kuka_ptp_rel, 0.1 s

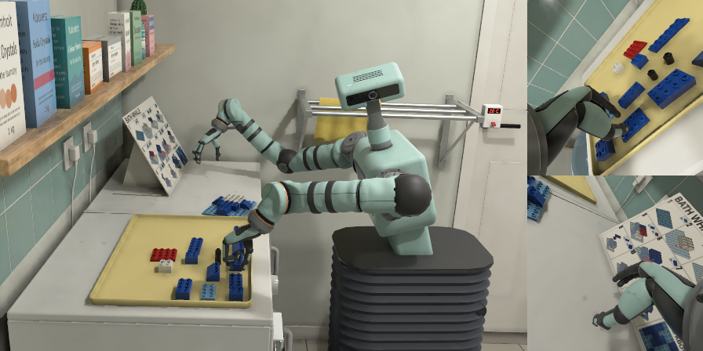R joints 66 48 17 72 99 -129 16, 639 -413 927, -1 0 -100, 86 51 -1, 64, tips 13 1 104, 18 78 105, 3 78 105. L joints 61 112 -47 118 98 -55 55, 514 406 900, 0 0 -100, -100 -3 0, 7, tips 13 -25 105, 13 -53 105, 5 -36 63. Torso joints 125. Base. Camera 497 1695 1527, -3 -95 -30, -100 2 4

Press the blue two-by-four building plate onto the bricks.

R: PTP_REL {A1 0.03, A2 -0.02, A3 -0.02, A4 -0.05, A5 -0.05, A6 0.02, A7 -0.03}
R: GRIP(64.3)
L: PTP_REL {A1 -0.68, A2 -0.51, A3 -0.46, A4 0.17, A5 -1.70, A6 0.91, A7 0.67}
L: GRIP(7.3)
